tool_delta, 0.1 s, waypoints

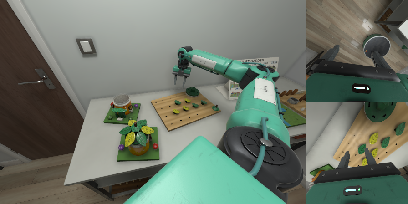R 187 441 676, -2 100 -6, 93 0 -36, 49. L -584 282 -151, 0 100 0, 79 0 61, 110. Base. Head -38 42. Camera 596, 0 67 74, 100 0 0

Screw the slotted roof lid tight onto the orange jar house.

R609598523500501503500 L500499500 B500500500 E501500
